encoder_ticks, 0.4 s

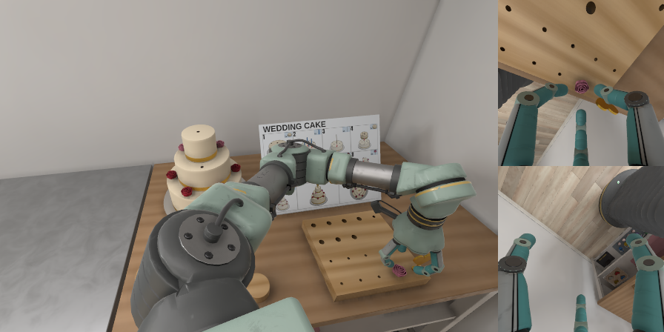R joints -17 130 29 111 -83 99 94, 386 -352 358, 0 0 -100, 0 100 0, 142, tips 0 -82 147, 71 41 147, -71 41 147. L joints 65 47 -64 107 -149 118 63, 504 252 98, 12 -3 -99, 66 75 6, 46, tips 0 31 146, 27 -16 146, -27 -15 146. Torso joints 363. Base. Head 70 37. Camera 55 81 612, 27 75 -60, 94 -34 0
1853,3523,2376,3307,1102,3179,3115,142,0,-82,147,71,41,147,-71,41,147,2786,2583,1324,3269,349,3395,2762,46,0,31,146,27,-16,146,-27,-15,146,363,0,0,2048,2845,2469

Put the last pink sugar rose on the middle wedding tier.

1853,3522,2376,3306,1103,3179,3115,142,0,-82,147,71,41,147,-71,41,147,2777,2573,1307,3255,351,3358,2788,46,0,31,146,27,-16,146,-27,-15,146,363,0,0,2048,2844,2469
